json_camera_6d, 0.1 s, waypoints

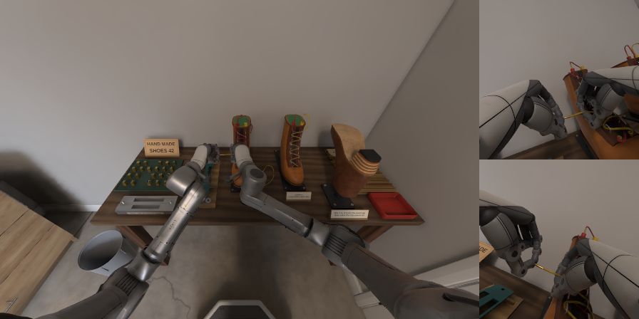R -36 -23 751, -34 4 94, -1 -100 4, 0, tips 19 44 122, 21 58 125, 7 48 68, -11 45 61. L -96 -22 733, 47 4 88, 1 100 -5, 0, tips 19 -44 123, 19 -57 124, 7 -49 68, -11 -47 60. Base. Head 0 42. Camera 616, 0 -74 -67
{"right": {"position": [-0.036, -0.023, 0.751], "rotation": [-0.941, -0.001, -0.340, -0.014, -0.999, 0.042], "gripper": 0.000, "thumb": [0.019, 0.044, 0.122], "index": [0.021, 0.058, 0.125], "middle": [0.007, 0.048, 0.068], "ring": [-0.011, 0.045, 0.061]}, "left": {"position": [-0.096, -0.022, 0.733], "rotation": [0.885, -0.032, -0.465, 0.009, 0.999, -0.051], "gripper": 0.000, "thumb": [0.019, -0.044, 0.123], "index": [0.019, -0.057, 0.124], "middle": [0.007, -0.049, 0.068], "ring": [-0.011, -0.047, 0.060]}, "base": [0.000, 0.000, 0.000], "head": [0.000, 0.732]}

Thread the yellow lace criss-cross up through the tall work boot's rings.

{"right": {"position": [-0.036, -0.023, 0.751], "rotation": [-0.941, -0.002, -0.339, -0.013, -0.999, 0.042], "gripper": 0.000, "thumb": [0.019, 0.051, 0.120], "index": [0.021, 0.050, 0.121], "middle": [0.007, 0.047, 0.069], "ring": [-0.011, 0.045, 0.062]}, "left": {"position": [-0.098, -0.022, 0.733], "rotation": [0.885, -0.032, -0.465, 0.009, 0.999, -0.051], "gripper": 0.000, "thumb": [0.021, -0.055, 0.118], "index": [0.020, -0.049, 0.120], "middle": [0.007, -0.048, 0.068], "ring": [-0.011, -0.046, 0.061]}, "base": [0.000, 0.000, 0.000], "head": [-0.013, 0.730]}
